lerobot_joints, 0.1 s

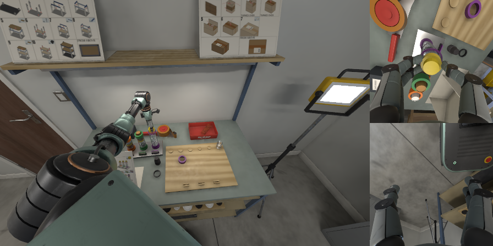R joints -25 3 45 1 -12 -87, 74 -278 641, 14 -4 -99, 5 100 -4, 126, tips 0 -75 146, 12 74 147, -12 74 147. L joints 32 46 54 42 -101 34, 480 590 1078, -7 -12 -99, -52 -84 14, 35, tips 0 27 145, 12 -24 146, -12 -25 146. Torso joints 933. Base. Head 35 43. Camera 120 49 1699, 59 42 -69, 57 -82 0
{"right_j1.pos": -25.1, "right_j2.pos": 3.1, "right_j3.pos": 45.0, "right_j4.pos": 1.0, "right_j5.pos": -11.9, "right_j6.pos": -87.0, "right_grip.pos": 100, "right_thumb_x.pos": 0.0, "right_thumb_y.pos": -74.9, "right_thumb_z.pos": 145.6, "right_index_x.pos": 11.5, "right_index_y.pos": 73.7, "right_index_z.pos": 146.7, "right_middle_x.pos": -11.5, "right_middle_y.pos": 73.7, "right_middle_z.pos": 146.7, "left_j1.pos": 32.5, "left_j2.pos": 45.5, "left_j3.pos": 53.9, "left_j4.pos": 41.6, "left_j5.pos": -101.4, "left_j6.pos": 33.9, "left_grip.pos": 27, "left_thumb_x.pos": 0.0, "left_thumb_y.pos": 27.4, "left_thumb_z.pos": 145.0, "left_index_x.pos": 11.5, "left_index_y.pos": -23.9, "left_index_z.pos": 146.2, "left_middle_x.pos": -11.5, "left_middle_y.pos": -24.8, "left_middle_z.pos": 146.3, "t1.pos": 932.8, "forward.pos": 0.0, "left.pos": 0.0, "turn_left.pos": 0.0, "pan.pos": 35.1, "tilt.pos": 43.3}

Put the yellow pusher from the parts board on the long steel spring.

{"right_j1.pos": -25.1, "right_j2.pos": 3.1, "right_j3.pos": 45.1, "right_j4.pos": 0.9, "right_j5.pos": -12.0, "right_j6.pos": -86.8, "right_grip.pos": 100, "right_thumb_x.pos": 0.0, "right_thumb_y.pos": -74.9, "right_thumb_z.pos": 145.6, "right_index_x.pos": 11.5, "right_index_y.pos": 73.6, "right_index_z.pos": 146.8, "right_middle_x.pos": -11.5, "right_middle_y.pos": 73.6, "right_middle_z.pos": 146.8, "left_j1.pos": 26.8, "left_j2.pos": 47.0, "left_j3.pos": 61.6, "left_j4.pos": 43.1, "left_j5.pos": -98.7, "left_j6.pos": 37.9, "left_grip.pos": 16, "left_thumb_x.pos": 0.0, "left_thumb_y.pos": 14.7, "left_thumb_z.pos": 141.4, "left_index_x.pos": 11.5, "left_index_y.pos": -16.2, "left_index_z.pos": 143.9, "left_middle_x.pos": -11.5, "left_middle_y.pos": -15.2, "left_middle_z.pos": 143.7, "t1.pos": 932.8, "forward.pos": -0.1, "left.pos": 0.0, "turn_left.pos": 0.0, "pan.pos": 35.0, "tilt.pos": 43.3}
